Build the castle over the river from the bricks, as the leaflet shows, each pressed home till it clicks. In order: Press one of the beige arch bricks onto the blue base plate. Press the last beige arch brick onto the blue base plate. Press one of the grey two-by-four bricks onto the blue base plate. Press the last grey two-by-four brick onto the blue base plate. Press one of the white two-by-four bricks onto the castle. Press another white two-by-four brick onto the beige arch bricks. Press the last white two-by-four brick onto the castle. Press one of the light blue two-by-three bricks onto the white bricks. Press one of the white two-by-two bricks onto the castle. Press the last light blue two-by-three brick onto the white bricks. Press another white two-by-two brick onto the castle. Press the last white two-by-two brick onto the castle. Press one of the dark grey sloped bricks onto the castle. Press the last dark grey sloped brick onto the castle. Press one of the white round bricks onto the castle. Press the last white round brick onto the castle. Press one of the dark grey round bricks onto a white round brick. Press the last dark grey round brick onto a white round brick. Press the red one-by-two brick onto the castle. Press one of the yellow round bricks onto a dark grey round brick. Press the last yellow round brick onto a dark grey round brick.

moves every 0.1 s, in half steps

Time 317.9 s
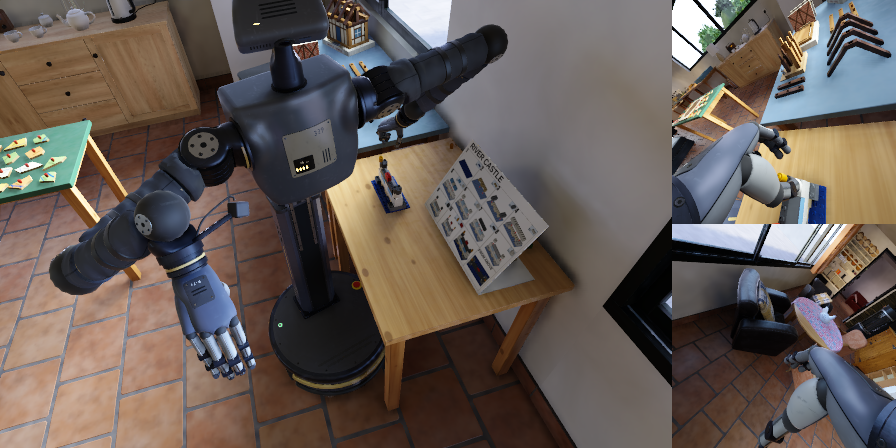C547 R447645324500600500548500412096t515488623i521606624m504606625r487607622l472604602e368641359 L537728563500600504572503430038t515479624i524427625m507427626r490460564l478461557e592619511

L607526563502552496500r500500502
L603536561501550494500l500500502
L601542560501550494500
L598546559501550494500l501500501
L598548559501548494500
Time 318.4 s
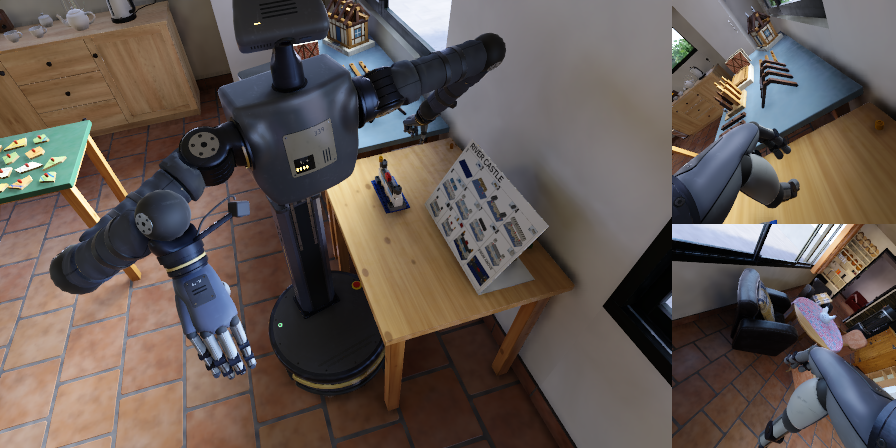C547 R447645325500600500548500412096t515488623i521606624m504606625r487607622l472604602e368641359 L566737580506600504532501405038t515479624i524427625m507427626r490460566l478461559e592626514

L600546558500548493500
L601540560500550493500
L603536561500550493500
L601532560499548494500
L589530553500544496500
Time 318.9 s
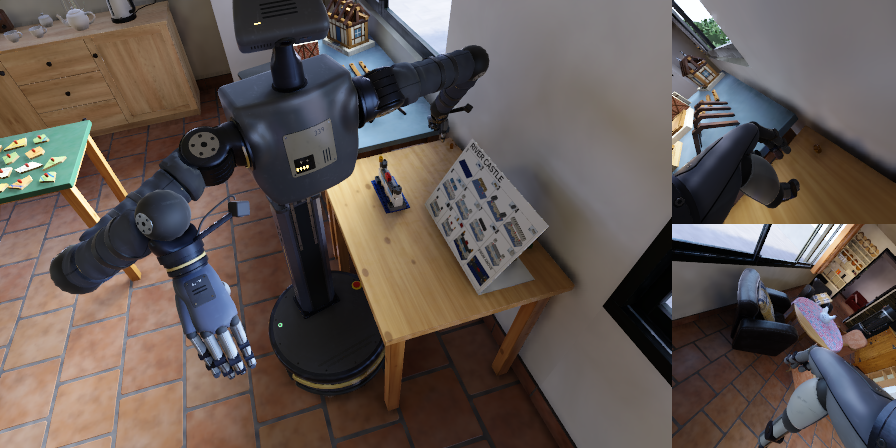C547 R447645325500600500548500412096t515488623i521606624m504606625r487607622l472604602e368641359 L593748595512599499487500401038t515479624i524427625m507427626r490460566l479461559e585638524

L572530545500536496500
L547526530498524497500
L522520517499512498500
L507510507
L503504501
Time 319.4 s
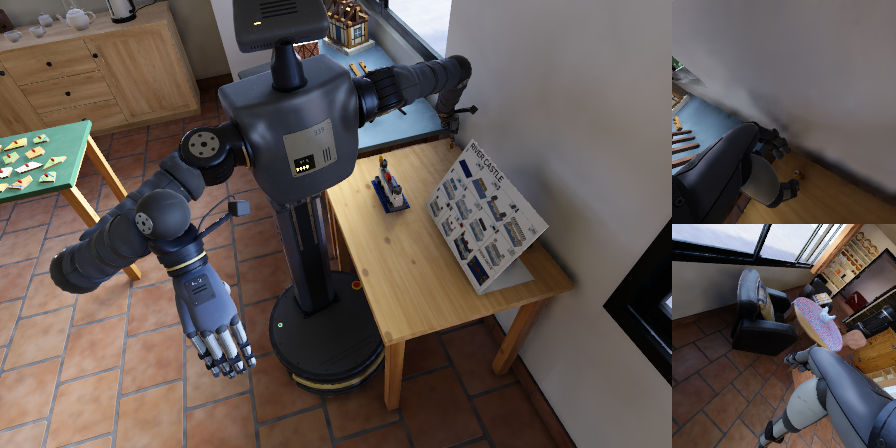C547 R447645325500600500548500412096t515488623i521606624m504606625r487607622l472604602e368641359 L605754602513599495467500406038t515479624i524427626m507427626r490460566l479461559e578647531

hold
hold
hold
hold
L498522501t500496500i500505500m500506500
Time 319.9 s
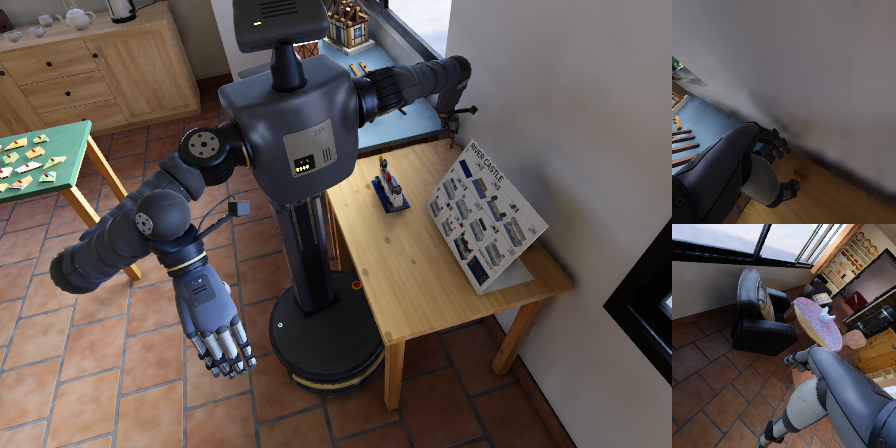C547 R447645325500600500548500412096t515488623i521606624m504606625r487607622l472604602e368641359 L605754602513599496468500405038t515479624i524427626m506427626r490460566l479461559e578647531

L497544499
L497548499t500496500i500506500m500506500
L499538503t500496500i500506500m500506500
L500528500i500506500m500506500
L500518500t500497500i500506500m500506500
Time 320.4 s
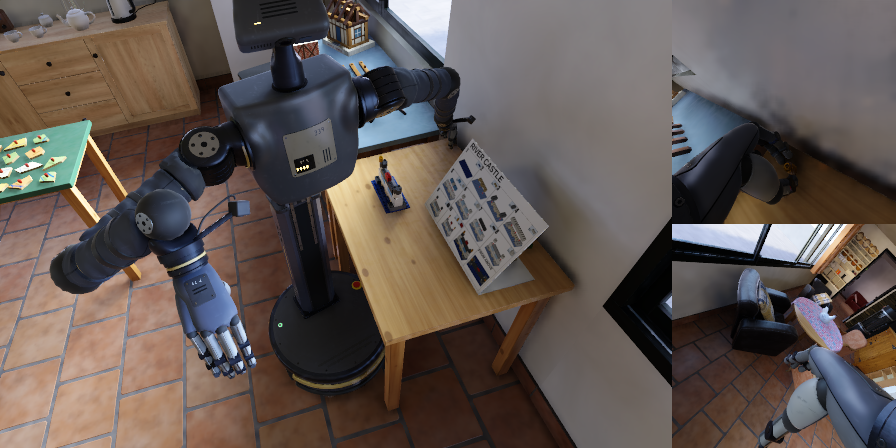C547 R447645325500600500548500412096t515488623i521606624m504606625r487607622l472604602e368641359 L604765602513599495468500405022t516473624i524437626m506437626r490460566l479461559e571656534

Lt499496500i500506500m500506500
Li500506500m500506500
Lt500496500i500506499m500506499
L500500500t500496500i500506499m500506499
Lt500501500i500506500m500506500
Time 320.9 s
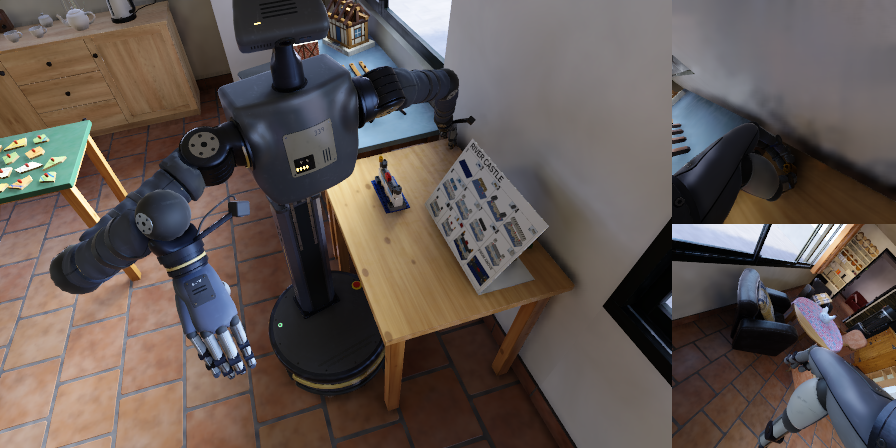C547 R447645325500600500548500412096t515488623i521606624m504606625r487607622l472604602e368641359 L605765602513599496468500405010t515470625i524445625m507445626r490460566l479461559e571658534

Lt500497500i499501500m500501500
Lt501492498i499501499m499502498r500500498l500500499
Lt501486496i498502498m499502497r500500497l500500497
Li499504498m499504497l501500497
Lt501488497i499507498m500506498r500500497
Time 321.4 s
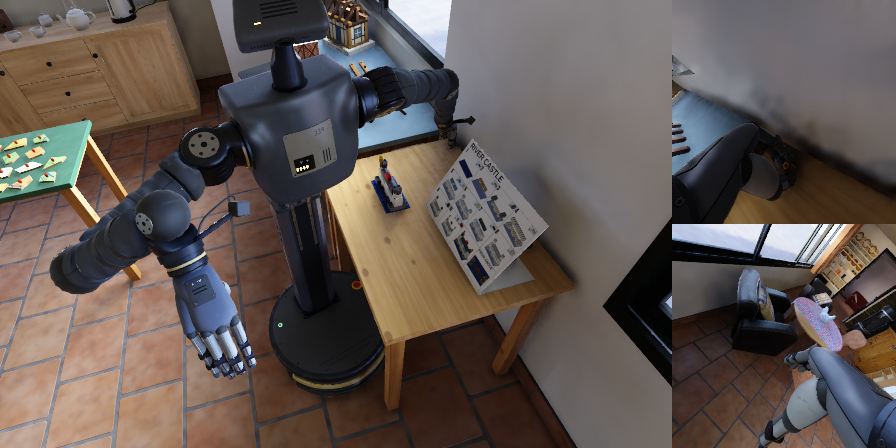C547 R447645325500600500548500412096t515488623i521606624m504606625r487607622l472604602e368641359 L605765602513599496468500405008t515467624i524444626m506445625r490460563l479461557e571658534

L500498500t501490497r500500497l501499498
L498486497l500500498
L495470492500498500500r500500497l500500498
L483454473500490500500t501489497l500500498
L465444451500480500500r500499497l500499498
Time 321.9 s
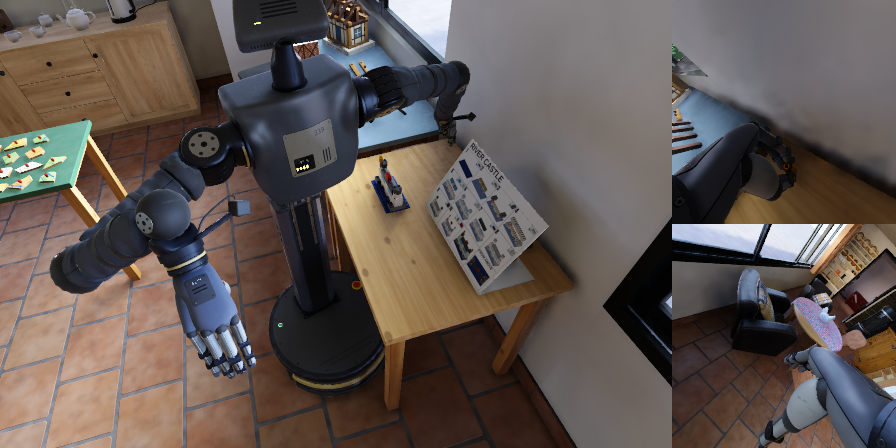C547 R447645325500600500548500412096t515488623i521606624m504606625r487607622l472604602e368641359 L602758598513599496472500404008t515468624i525445626m506446626r490460560l479460553e577651530

L447446429500470500500
L430456414500462500500
L422462405500458500500r500499498l500499499
L421466403498458501500
L423466402498458501500
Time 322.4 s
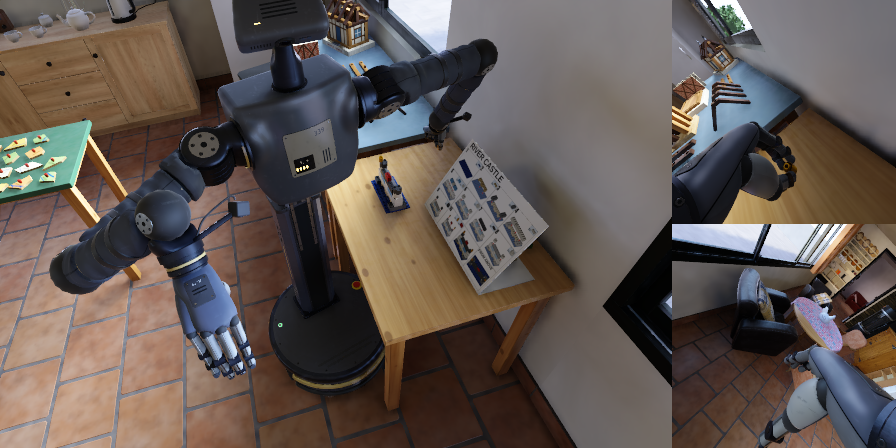C547 R447645325500600500548500412096t515488623i521606624m504606625r487607622l472604602e368641359 L585747578515599501504501400008t515468624i525445626m506446626r490459557l478459552e589631518

L426462400498458501500r499499499l500499499
L426456400498458501500
L426454400498458501500
L424456401497458499500
L426460400497458499500
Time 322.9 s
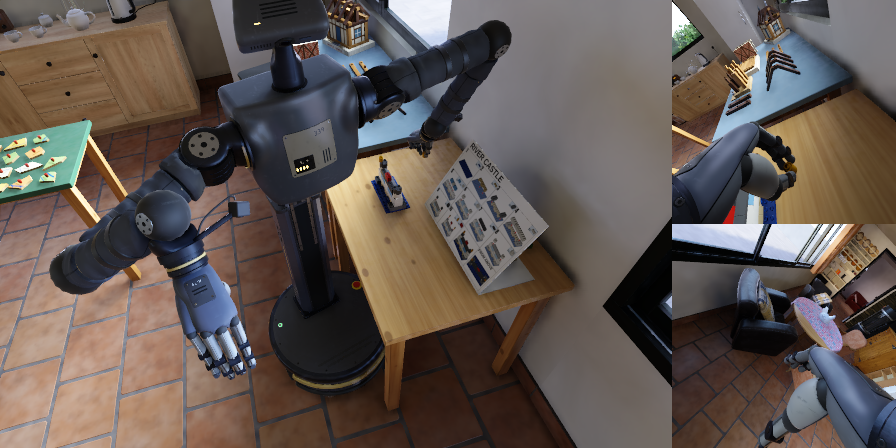C547 R447645325500600500548500412096t515488623i521606624m504606625r487607622l472604602e368641359 L565735552513599507542501409008t515468624i525445626m506446626r490458556l478458551e592616510

L425470398498458501500
L422478398498458501500
L422488398497456499500
L423498399499456498500
L429506408500460500500
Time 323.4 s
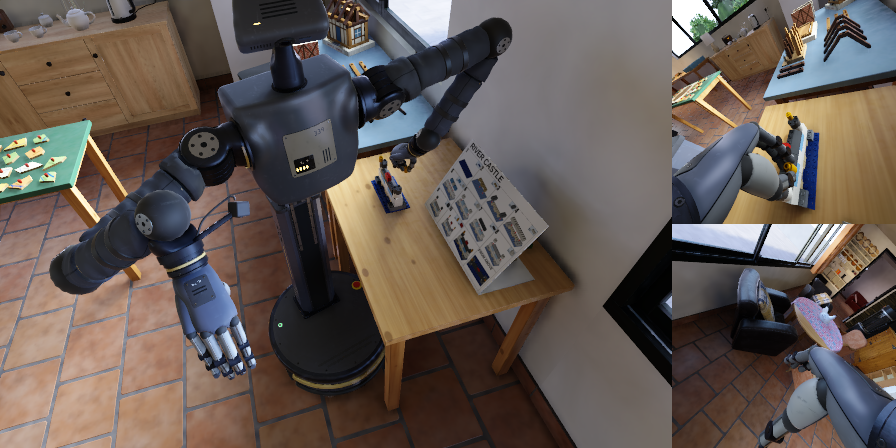C547 R447645325500600500548500412096t515488623i521606624m504606625r487607622l472604602e368641359 L542730522510599512577500436008t515468624i525445626m506446626r490458556l478458551e592614509

L440510422498466501500
L460514447498476501500
L478514472498488501500
L492510486
L498504497500498500500
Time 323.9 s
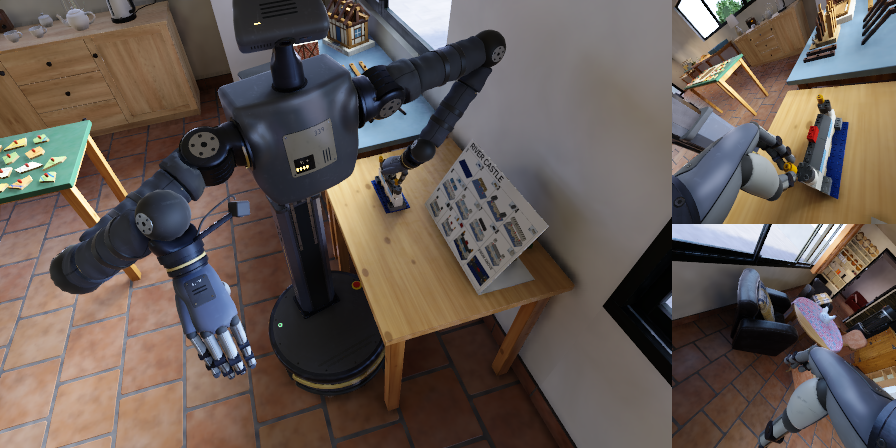C547 R447645325500600500548500412096t515488623i521606624m504606625r487607622l472604602e368641359 L534732512507599512585500448008t515468624i525445626m506446626r490458556l478458551e592623513

hold
Lt500489497i498507497r500499500
L501502502
L500514500501500502500
L500524500502500503500
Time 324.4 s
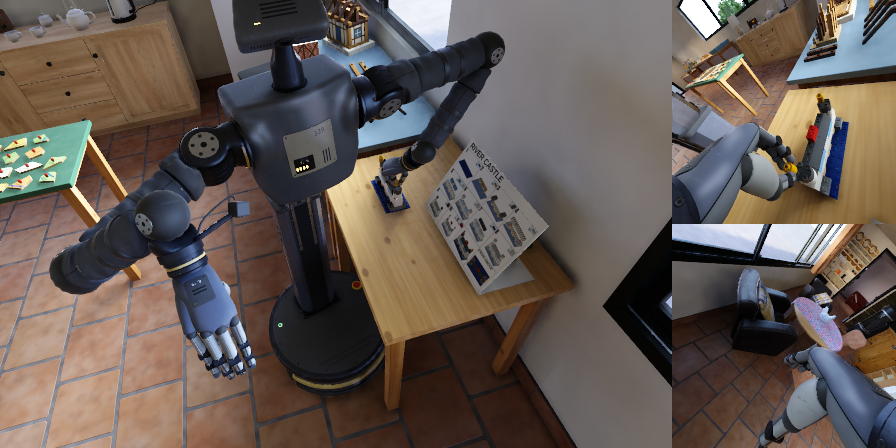C547 R447645325500600500548500412096t515488623i521606624m504606625r487607622l472604602e368641359 L534734512507599513586501448008t515468624i524445625m506446626r490457556l478458551e592625514

L500526500502500503500
L500524500
L500516500
L500510500
hold
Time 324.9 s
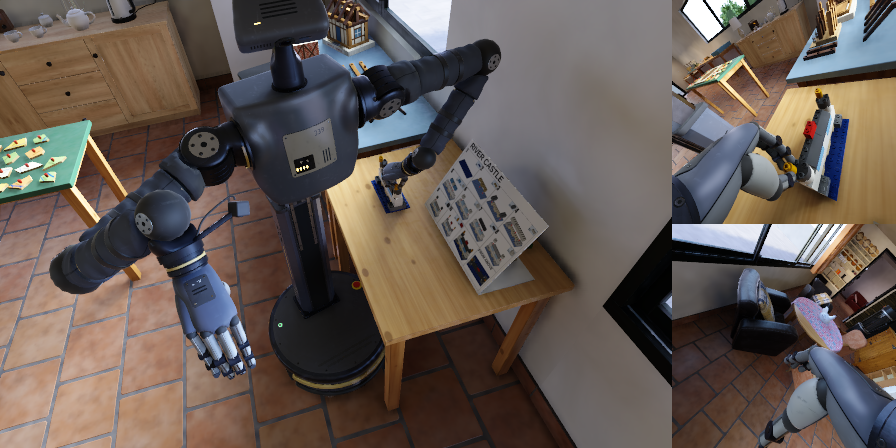C547 R447645325500600500548500412096t515488623i521606624m504606625r487607622l472604602e368640359 L534739513505599514586503448008t515468624i524446625m506447625r490457556l478458551e591630516

hold
hold
L502500499t501486496i498507497m499506497
L502498499
Li498508497
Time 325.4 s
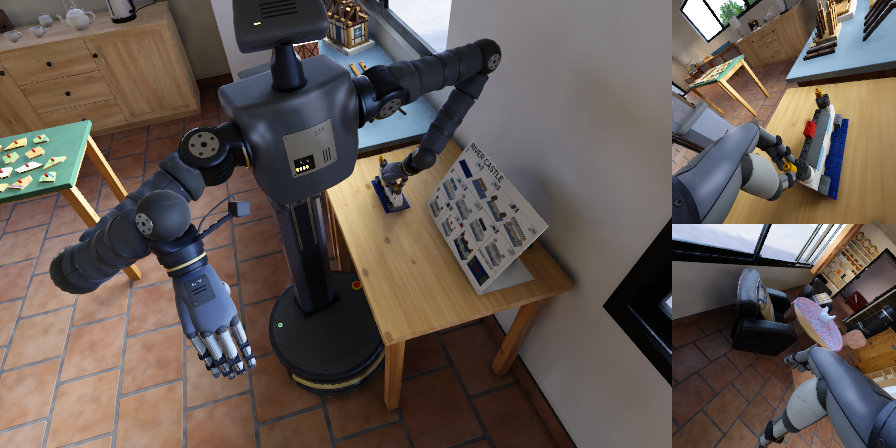C547 R447645325500600500548500412096t515488623i521606624m504606625r487607622l472604602e368641359 L534738512505599514586502448007t515468624i524445625m506446625r490457556l478458551e591630516

L499500498
L499502498
L500504500
L501504502
hold
hold
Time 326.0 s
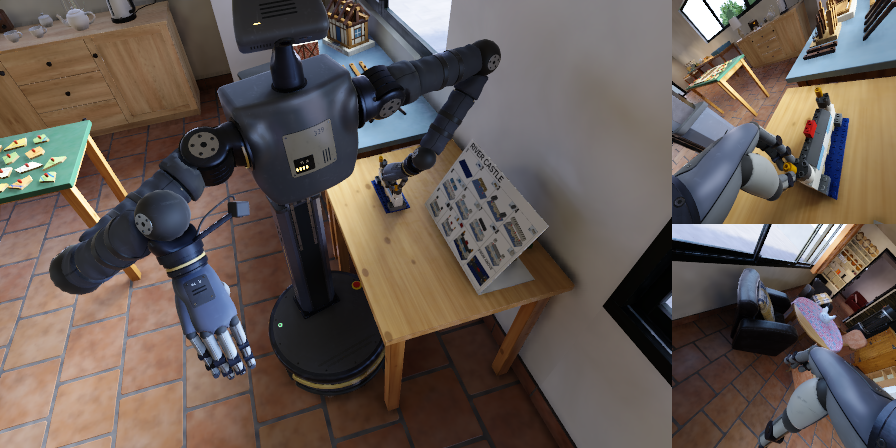C547 R447645325500600500548500412096t515488623i521606624m504606625r487607622l472604602e368640359 L534739512505599514586502448007t514468624i524445625m506447625r490457556l478458551e591630516

L500506500t502484495i497509496m500507496
L500510500m500508496
L501512502
L501512502
hold
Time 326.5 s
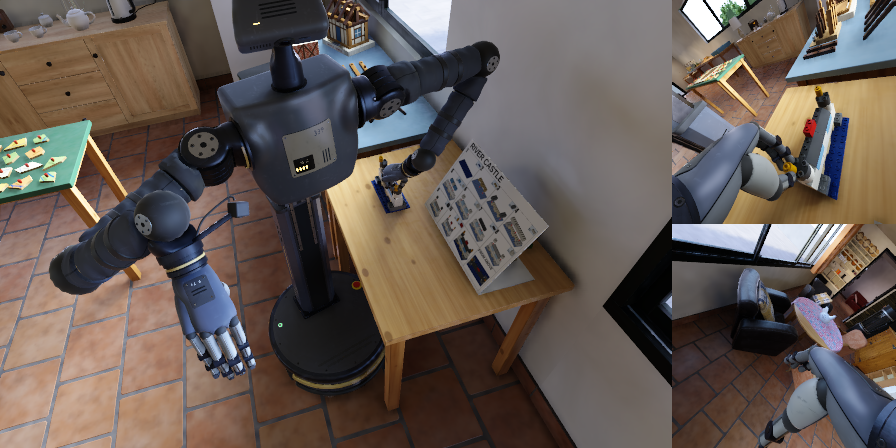C547 R447645324500600500548500412096t515488623i521606624m504606625r487607622l472604602e368640359 L534740512505599514586503448007t515468624i523446625m506447625r490457556l478458551e590632516

hold
L501506502
L501504502
L501502502
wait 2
L500504500t501480493i498511496
L500506500t502477492i498512496m499510495
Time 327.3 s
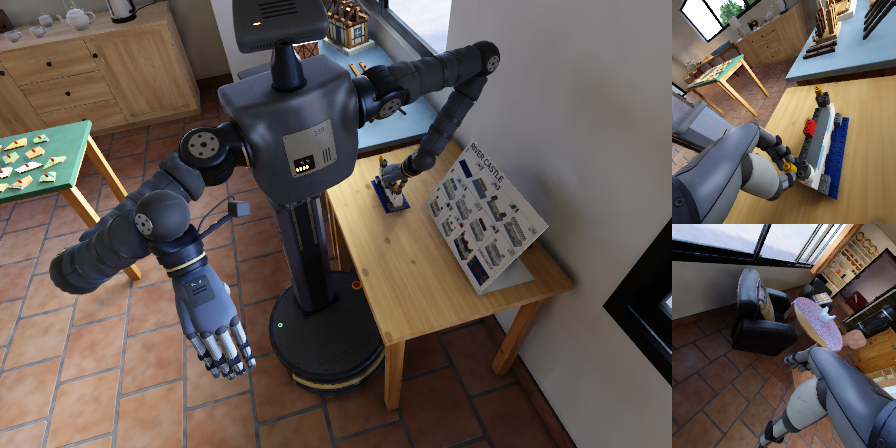C547 R447645325500600500548500412096t515488623i521606624m504606625r487607622l472604602e368641359 L534740512505599514585502448007t515468624i524445625m506447625r490457556l478458551e590631516

L500512500i497512495
L500516500i497512495
hold
Lt503476491i497511495m501509495
L501508502
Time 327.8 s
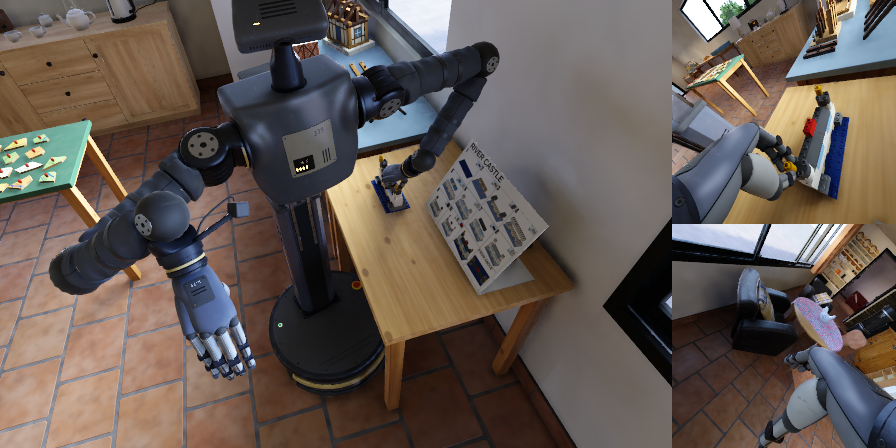C547 R447645324500600500548500412096t515488623i521606624m504606625r487607622l472604602e368640359 L534740512506599514586502448006t516467624i524445625m506449624r490457556l478458551e590632516

L501502502
hold
Lt501478492i497514495
hold
hold
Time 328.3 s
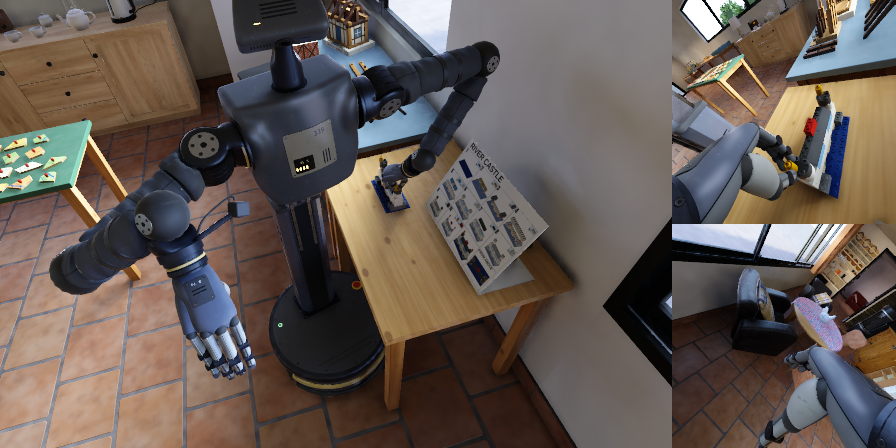C547 R447645324500600500548500412096t515488623i521606624m504606625r487607622l472604602e368641359 L534740512505599514586502448006t517467624i526444626m507448625r490457556l478458551e590632516

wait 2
L501506502t501473489i495515493m498513492
L500510500t501472488i495516493
L501514502
L501520502t501471488
Lm497512493
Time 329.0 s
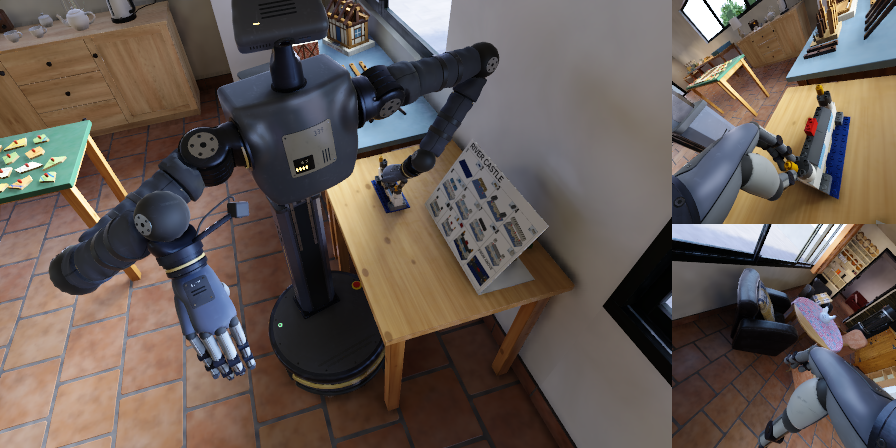C547 R447645324500600500548500412096t515488623i521606624m504606625r487607622l472604602e368640359 L533740512505599514586503448006t517467624i526445625m508449624r490457556l478458551e590633516

hold
L502510503
L501504502
L501502502
hold
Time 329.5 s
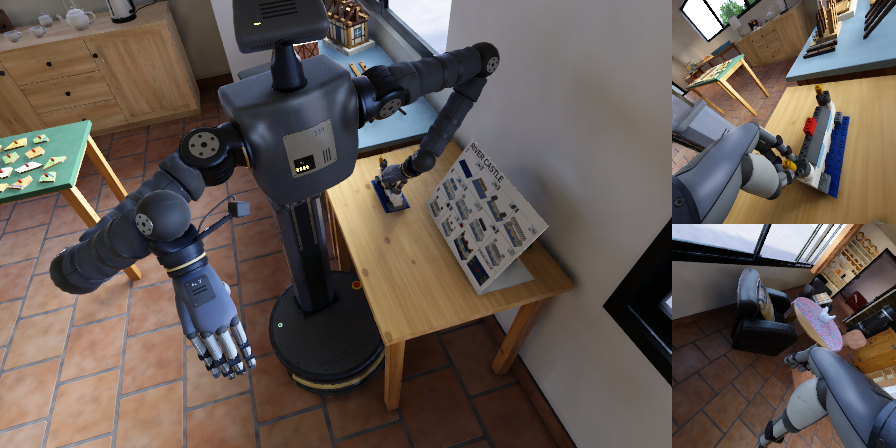C547 R447645325500600500548500412096t515488623i521606624m504606625r487607622l472604602e368641359 L534740512505599514586503448000t514464623i526444626m505458619r490457556l478458551e590632516

hold
Lt504478492i495515495m500503499
L500502500t501492498i498505499m500501500
Lt500501500i500499500m500499500
L500502500t500502500i500499499m500497500
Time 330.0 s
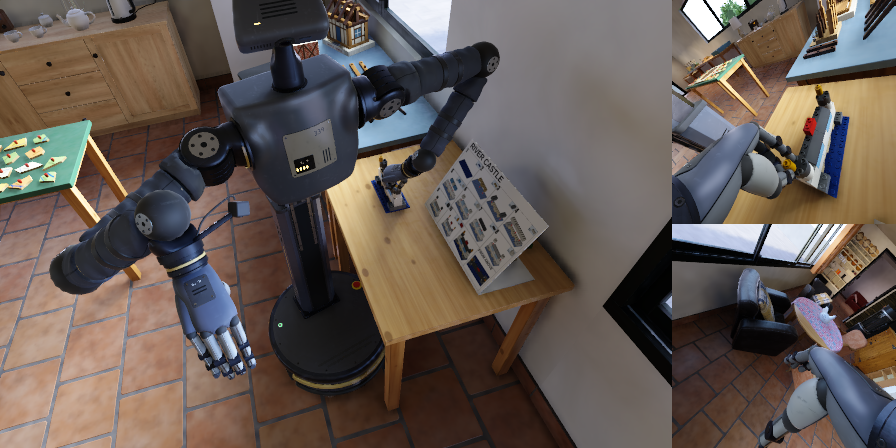C547 R447645325500600500548500412096t515488623i521606624m504606625r487607622l472604602e368641359 L534740512505599514586503448000t514465624i526442627m504457620r490457556l478458551e590632516

Lt500503499i500497499m500496500
L501498502t500504500i500496500m500495501
L499486503t501512500i501487499m499480504r500501502l501502502
L500466504t501519501i499480499m500470505r500502506l500501503
L506438510t501522501i499479499m501457502r500501504l501502506
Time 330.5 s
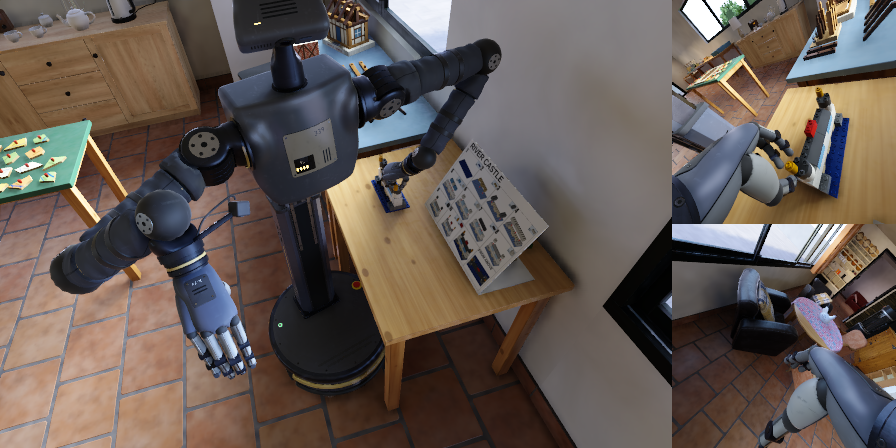C547 R447645325500600500548500412096t515488623i521606624m504606625r487607622l472604602e368641359 L534737512505599514586502448029t514477624i526429625m504437623r490459558l478459553e591628515

L514414522t501513501i498486500m502476502r500501503l500501503
L523402540i498494500m502491501r500500502e499362444
L531404554i499499500m501503501l500500502
L536424558r500500502
L535450556r500500502
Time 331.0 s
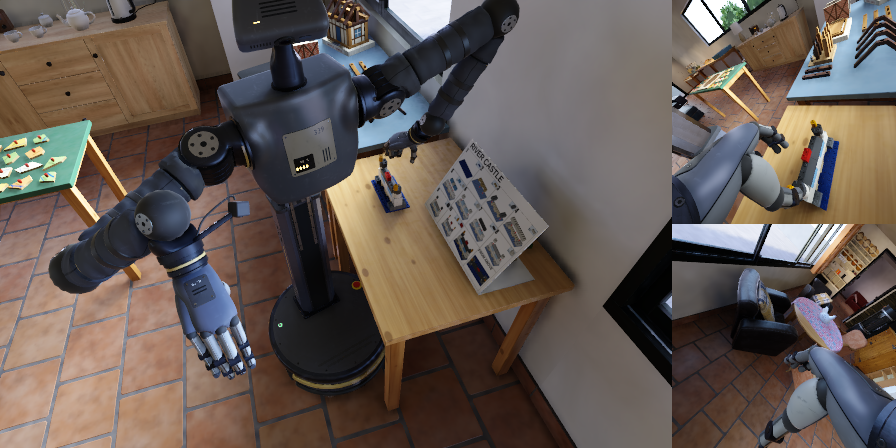C547 R447645325500600500548500412096t515488623i521606624m504606625r487607622l472604602e368640359 L541713523506599514586502448060t515490625i524416625m506415625r490459563l478460557e590595499

L528486541r500500502l501500502
L516512523r500500502
L506514510
Lr500501501
hold
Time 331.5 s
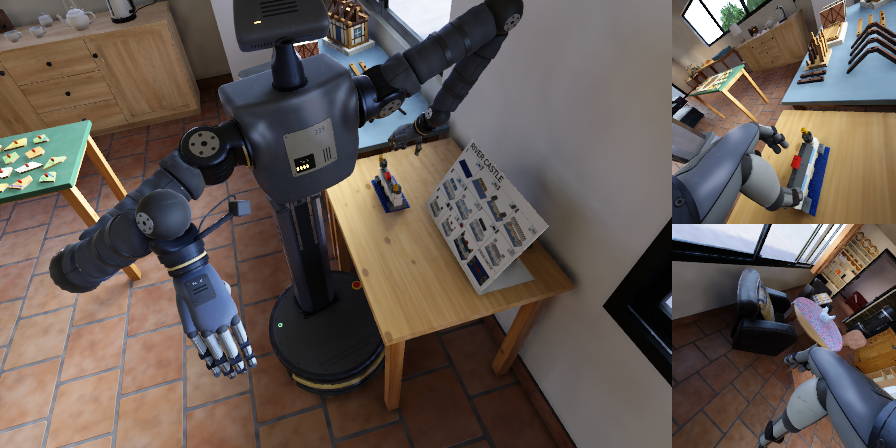C547 R447645325500600500548500412096t515488623i521606624m504606625r487607622l472604602e368640359 L545713529505599513586502448060t515490625i524416625m506416625r490459565l479460559e590594497

L499500498l500501500
hold
hold
L500486500t500496500i500505500m500505500
L497476495
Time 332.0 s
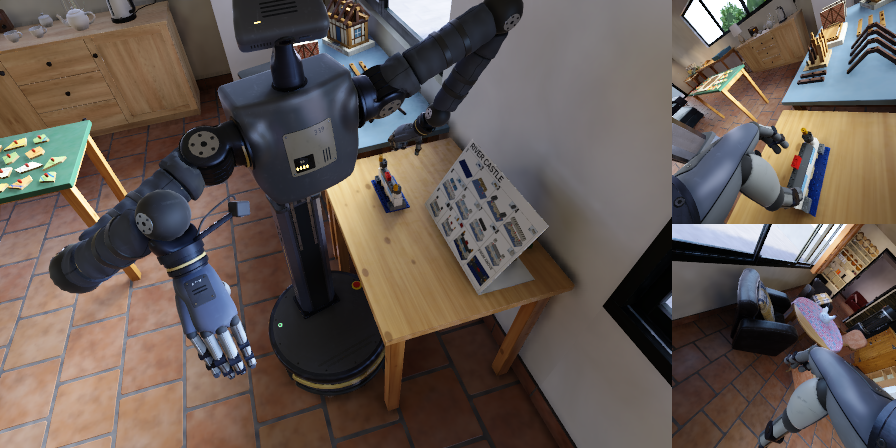C547 R447645325500600500548500412096t515488623i521606624m504606625r487607622l472604602e368640359 L545712529505599514585502448058t515490625i524417625m506417625r490460566l478461559e590593496

L487486480498500501500i500505500m500505500
L477508463494500501500t500497500i500505500m500505500
L476532461490500504500t500496500i500505500m500505500
L480548468489500505500i500505500m500505500
L484542475487500506500t500496500i500505500m500505500
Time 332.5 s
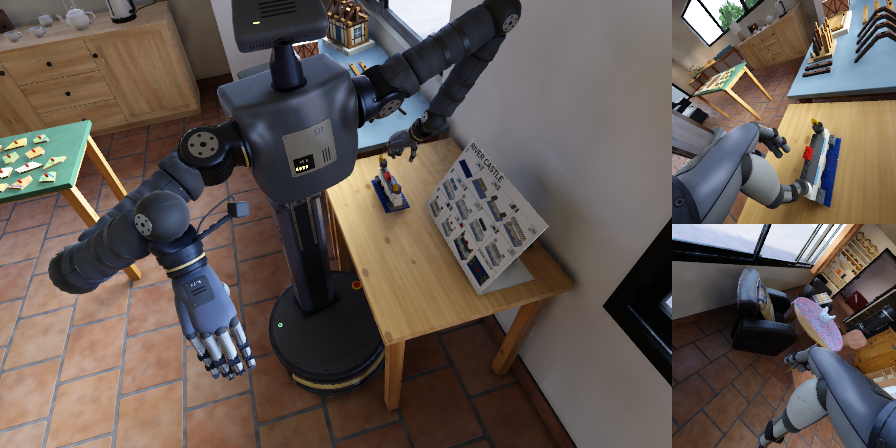C547 R447645325500600500548500412096t515488623i521606624m504606625r487607622l472604602e368640359 L540716521503600508585501448044t515484625i524425625m506425625r490460566l478461559e591597500

L485530476487500506500t500495500i500505500m500505500
L484542470490500504500t500495500i500505500m500505500
L481560465494500501500t500495500i500505500m500505500
L484554475t500494499i500505500m500505500
L494536490498500501500t500494499i500505500m500505500
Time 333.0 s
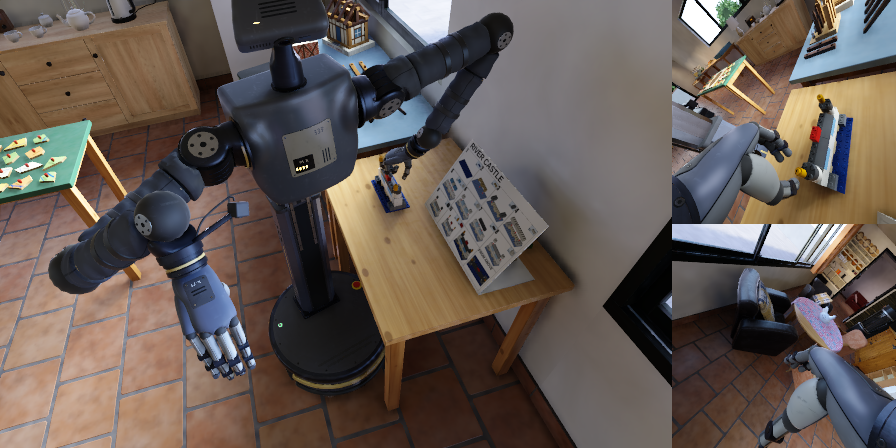C547 R447645325500600500548500412096t515488623i521606624m504606625r487607622l472604602e368640359 L535728513500600500585500448029t515477625i524433625m506433625r490460566l478461559e592612509

L498518497t500495500i500505500m501505500
Lt500496500i500505500m501505500
Lt499496500i500505500m500505500
L500498500t499495500i500505500m500505500
Li500505500m500505500
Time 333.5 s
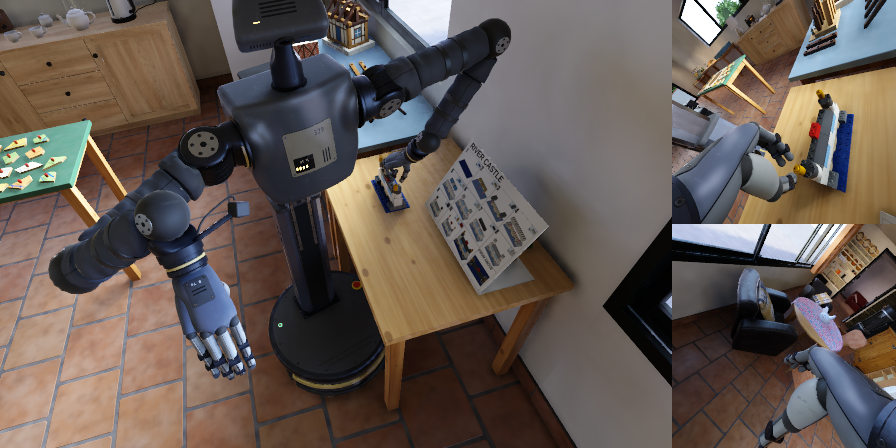C547 R447645325500600500548500412096t515488623i521606624m504606625r487607622l472604602e368640359 L535730513500600500585500448014t515470624i524441625m506441626r490460566l478461559e592615510

Lt500496500i500505500m500505500
Lt500495500i500505500m500506500
Lt500495500i500505500m500506500
Lt500495500i500504500
L500502500t500495500
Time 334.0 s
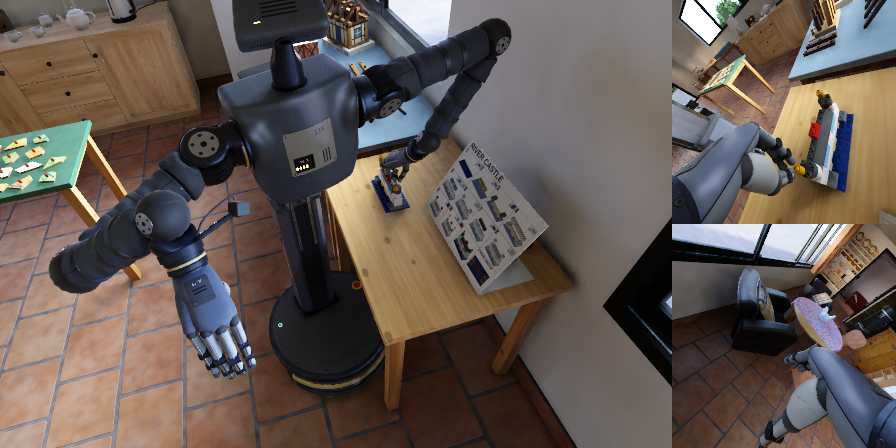C547 R447645325500600500548500412096t515488623i521606624m504606625r487607622l472604602e368640359 L535730513500600500585500448000t515463624i524448626m507449626r490460566l478461559e592615510

L499508503t500495500
L499512503t500499499i499502499
L499514503t501494498i499503499m499503498
L500514500t501490496i498505498m499505497r500499498l501499498
L500512500t501491498i499504499m500504498r500500497l501499497
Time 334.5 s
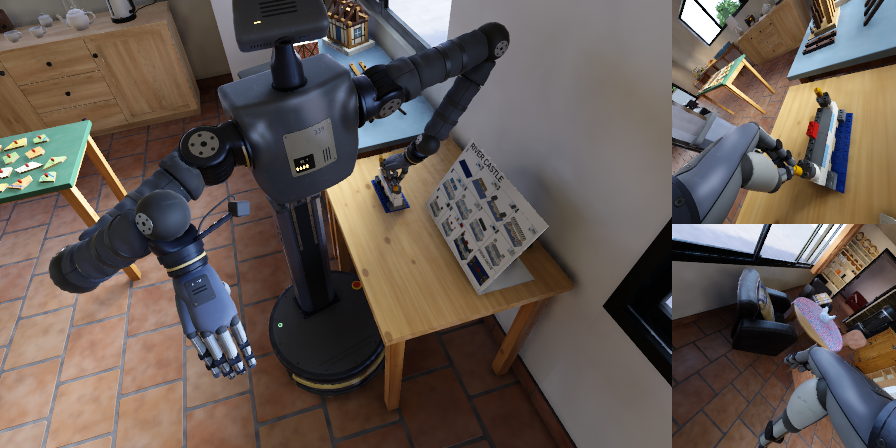C547 R447645325500600500548500412096t515488623i521606624m504606625r487607622l472604602e368640359 L535733513500600500585500448000t515459624i523450625m506450625r490460565l479461559e592618511

L500512500t500497499i500502499m500501499r500500497
L500516500r500500497l500500498
L500516500l500500498
L500514500m500501500r500499498l500499498
Lt501491497i498504499m500502500
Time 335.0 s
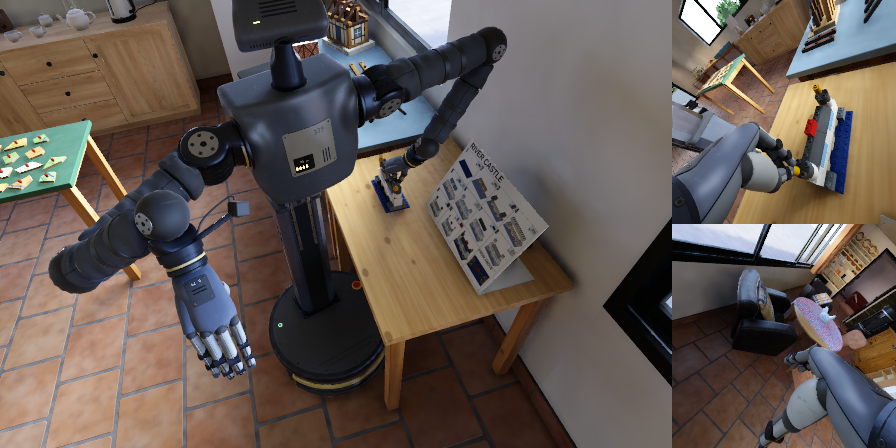C547 R447645325500600500548500412096t515488623i521606624m504606625r487607622l472604602e368640359 L534736513500600500585500448000t515460624i524451625m506452623r490460561l479460555e592621513

L503512498t502485495i498506498m500504499r500499498l500499498
Lr500499498
Lr500499497l500499498
L503508501t501487495l500499498
L503502501
